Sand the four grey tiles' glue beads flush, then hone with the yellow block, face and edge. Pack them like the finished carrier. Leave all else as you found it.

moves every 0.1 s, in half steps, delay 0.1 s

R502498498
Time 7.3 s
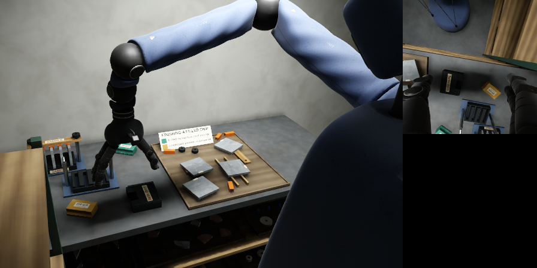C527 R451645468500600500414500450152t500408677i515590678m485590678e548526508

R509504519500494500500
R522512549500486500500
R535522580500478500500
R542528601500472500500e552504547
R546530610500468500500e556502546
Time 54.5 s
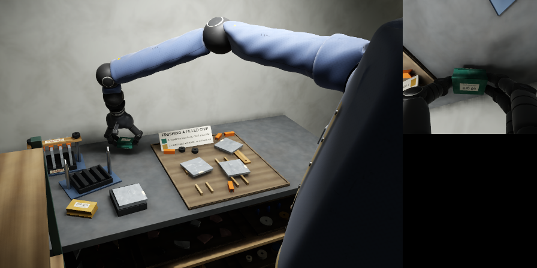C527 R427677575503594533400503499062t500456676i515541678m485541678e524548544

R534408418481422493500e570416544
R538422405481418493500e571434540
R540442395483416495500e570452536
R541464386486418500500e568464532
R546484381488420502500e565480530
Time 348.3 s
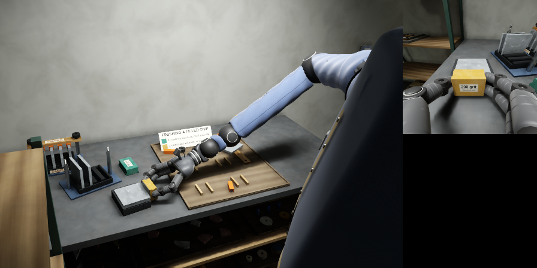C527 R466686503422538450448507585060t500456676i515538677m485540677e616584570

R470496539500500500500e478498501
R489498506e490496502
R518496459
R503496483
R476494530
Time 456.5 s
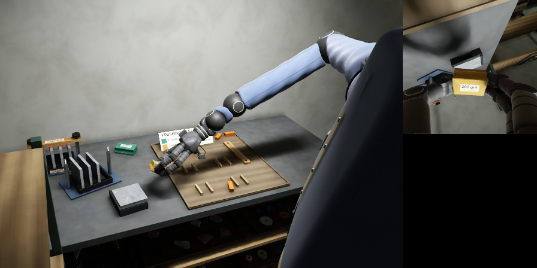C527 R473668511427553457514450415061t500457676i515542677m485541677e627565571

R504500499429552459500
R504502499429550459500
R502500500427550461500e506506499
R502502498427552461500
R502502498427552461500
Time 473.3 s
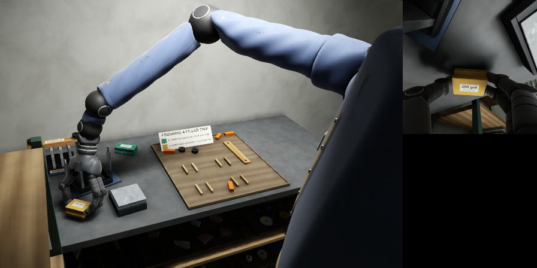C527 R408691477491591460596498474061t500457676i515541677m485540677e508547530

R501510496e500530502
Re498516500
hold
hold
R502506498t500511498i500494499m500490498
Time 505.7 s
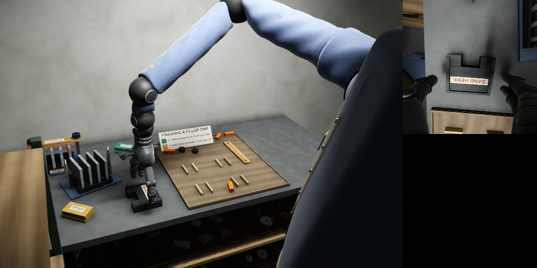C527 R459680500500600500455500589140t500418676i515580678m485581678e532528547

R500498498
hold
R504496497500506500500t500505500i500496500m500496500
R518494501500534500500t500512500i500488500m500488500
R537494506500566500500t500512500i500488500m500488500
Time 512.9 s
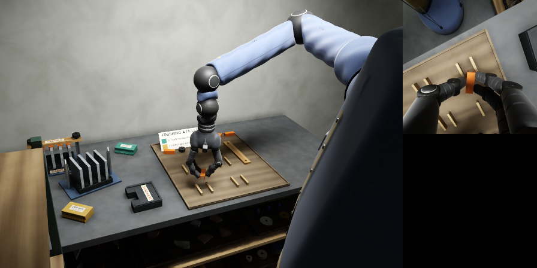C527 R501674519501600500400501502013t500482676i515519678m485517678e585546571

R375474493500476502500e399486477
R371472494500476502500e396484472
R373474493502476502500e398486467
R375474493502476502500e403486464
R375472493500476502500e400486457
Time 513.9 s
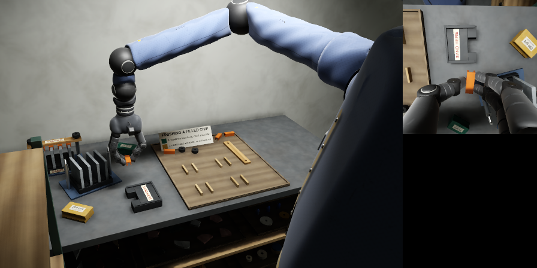C527 R435662516501600499409501460013t500482676i515519678m485517678e529537546

R375474493503476504500
R375476493503476504500
R380478495500476502500e402504406
R392484495502478502500e408510403
R431504497502486502500e437524431
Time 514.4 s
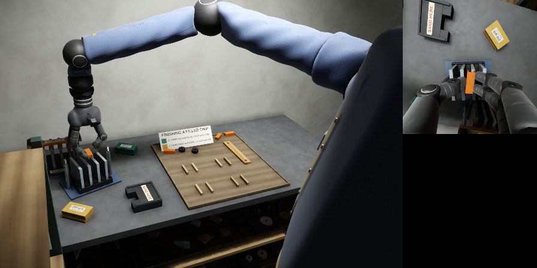C527 R401656515501600499420500440013t500482676i515519678m485517678e503536523

R471526498502494502500e466528463
R492524501e483524482
R498510500
hold
hold
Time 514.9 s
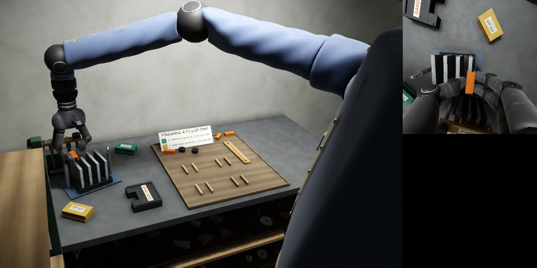C527 R394661515500600500423500436013t500482676i515519678m485517678e499540518

R501500496
hold
hold
hold
hold
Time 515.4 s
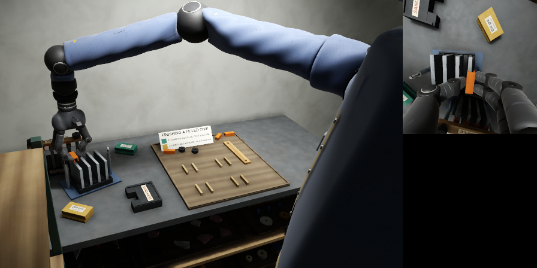C527 R394661515500600500423500436013t500482676i515519678m485517678e499540518

hold
R504496497
hold
hold
hold
R504512497498494502500
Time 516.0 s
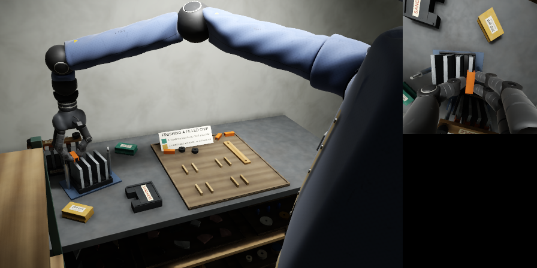C527 R394661515500600500423500436013t500482676i515519678m485517678e499540518

R505528495497490505500
R506530497
R503522495
hold
R501500496
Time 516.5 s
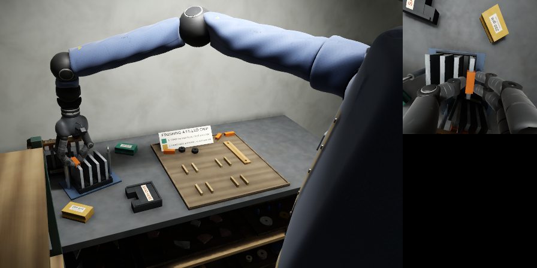C527 R394668515498600498426498433013t500482676i515519678m485517678e500544521

hold
Rt500504499i500497499m500496498
hold
hold
Rt500502499i500498499m500498499
Rt500501500i500499500m500500501
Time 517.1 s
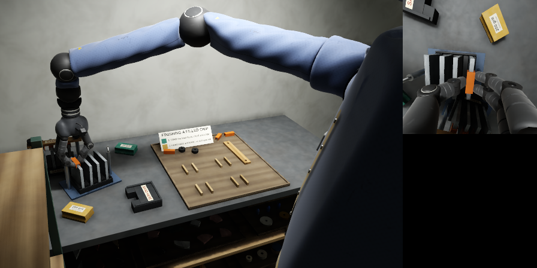C527 R394668515498600498426498433013t500482677i515519678m485517678e500544521

Rt500499500i500501500m500501500
Rt500497500i500503500m500503500
Rt500497500i500504500m500503500
hold
Ri500499500
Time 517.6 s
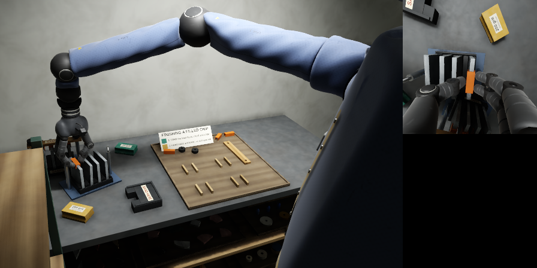C527 R394668515498600498426498433019t500479677i515522678m485520678e500544521

Rt500499500i500499500m500501500
Rt500498500
hold
R501490496t500498500
R501474496
R502462498
R502460498
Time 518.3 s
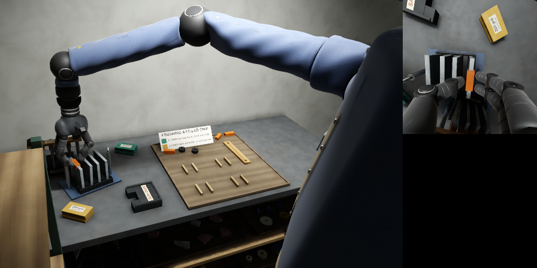C527 R394663515498600498426498433022t500477677i515521678m485521678e501541521

R502468498
R502480498
R502490498
hold
R501496496
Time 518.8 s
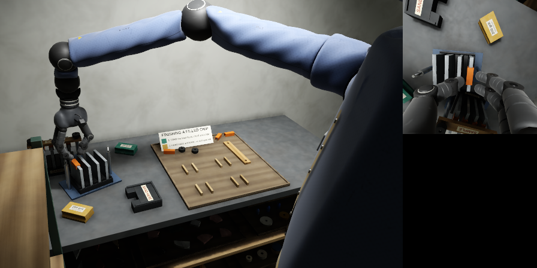C527 R394659515498600498426497433022t500477677i515521678m485521678e501539521

hold
hold
R502496498
hold
hold
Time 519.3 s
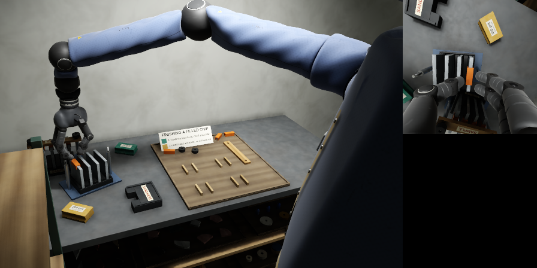C527 R395659515498600498426498433022t500477677i515521678m485521678e501539521

R535494507500490500500t500497500i500503500m500503500
R573490517502478500500t500496500i500504500m500504500e551476553
R608486528500468500500e578464575
R626486529500462500500e592468581
R635486534500460500500e601468579
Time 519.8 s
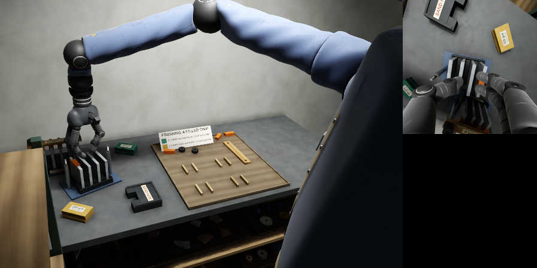C527 R412657520498600499439498421029t500473677i515525678m485525678e519531538

R633488532500458500500
R633488532500458498500
R633490532502458498500
R633492534502458498500e607478552
R635496534500458498500e611480547
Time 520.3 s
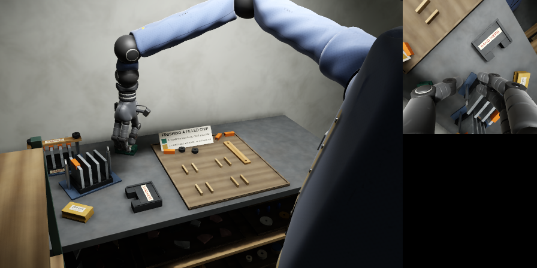C527 R451655530498600499478499402029t500473677i515525678m485525678e550523556

R635496536500458498500e612488543
R633498538502458498500e615492539
R627500551502458498500e617498534
R619498562500456498500e616504528
R608496580500456498500e613508523
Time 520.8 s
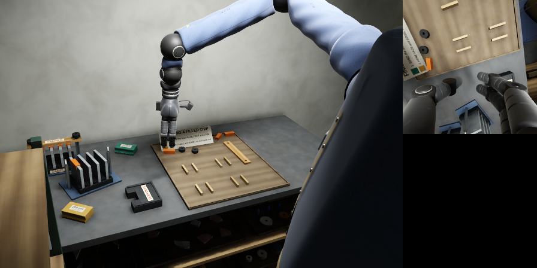C527 R486655544498600499518499402030t500473677i515525678m485525678e583520566

R596498594502456498500
R580498609502458498500e596546519
R569498617502458498500e590564518
R566506621504460497500e573546511
R562512622504460499500e554536506
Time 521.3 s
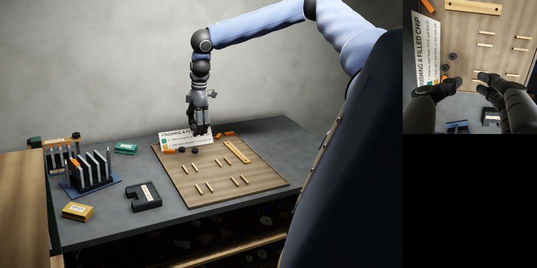C527 R506655571499600498552499415030t500473677i515525678m485525678e610530571

R557520621504458499500e543540505
R557532617504458499500e527536504
R556540615504460499500e512522502
R557544617504460499500
R556548613504460499500
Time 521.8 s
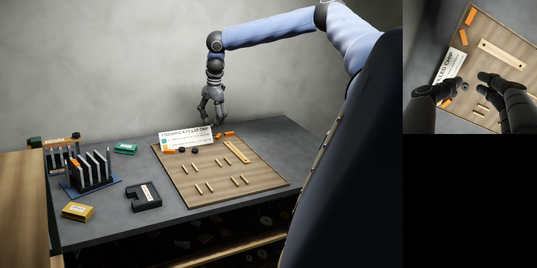C527 R524665607500600499583499444030t500473677i515525678m485525678e618537572

R551550603504462499500
R533550568502474502500e483536505
R513548530e486546504
R503534508504498499500e490540504
R500514500e494530503
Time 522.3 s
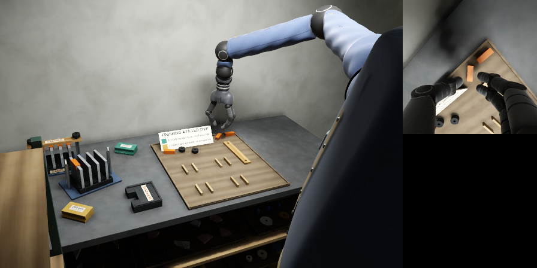C527 R531679623500600499592499461030t500473677i515525678m485525678e617546572

R500502498e498518502
Re498518502
hold
hold
hold
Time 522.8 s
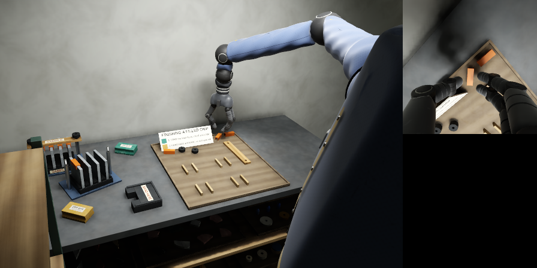C527 R531680623500600500592500461030t500473677i515525678m485525678e618548573

hold
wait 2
R500496498
R498496498
hold
hold
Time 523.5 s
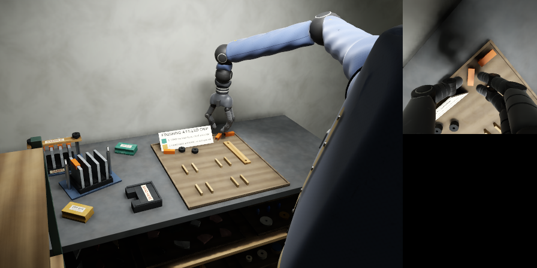C527 R531680623500600500592500461030t500473677i515525678m485525678e617548573

R501494496
hold
R501508496
R503530495
R505542495
R503540495
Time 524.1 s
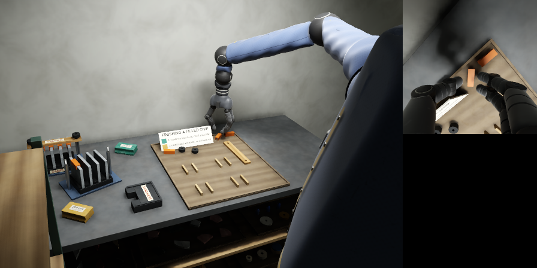C527 R531686623501600500592499461030t500473677i515525678m485525678e616550573

R500526498
R502508498
hold
R501496496
hold
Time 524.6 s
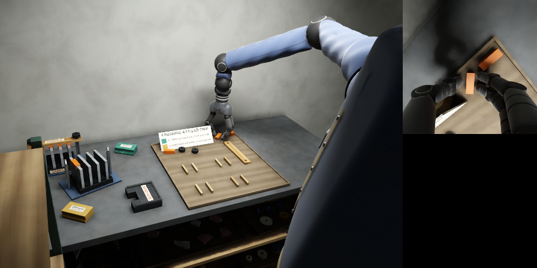C527 R531689623500600500592500461029t500473677i515525678m485525678e616552573

hold
Rt500504500i500496500m500495500
Rt500505500
Rt500505500i500496500m500495500
Rt500505500i500496500m500494500
